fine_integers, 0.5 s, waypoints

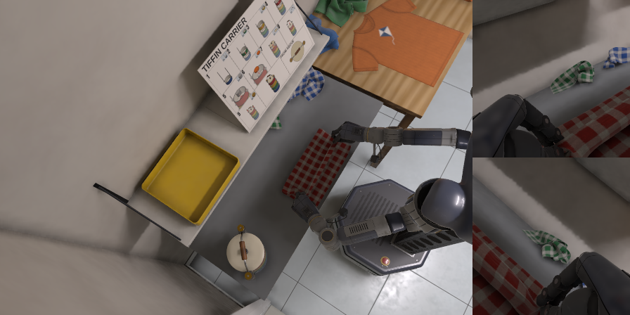R 423 -39 52, 45 11 -89, 86 23 46, 0, tips 13 39 125, 25 48 125, 6 52 126, -10 43 56, -22 42 51. L 416 246 52, 36 -41 -84, -88 15 -45, 0, tips 16 -40 125, 25 -50 125, 8 -47 125, -10 -43 56, -22 -42 51. Base. Camera 296 580 1484, 29 -21 -93, -82 -56 -13
42254,-3871,5246,17064,22151,5341,0,1296,3912,12491,2489,4779,12495,559,5237,12588,-997,4328,5583,-2171,4180,5093,41619,24620,5163,-18276,23495,-8845,0,1585,-3993,12519,2480,-4965,12533,752,-4662,12510,-984,-4334,5563,-2177,-4196,5066,0,0,0

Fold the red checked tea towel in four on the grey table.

39125,-3845,3088,16875,21988,5633,0,1722,6410,11461,2039,3765,12055,500,4067,11973,-1009,4355,5561,-2104,4099,5176,38439,24674,3107,-17992,23357,-9100,0,1755,-6498,11431,2014,-3778,12054,469,-3715,11948,-995,-4360,5545,-2141,-4196,5066,-9,-1,0
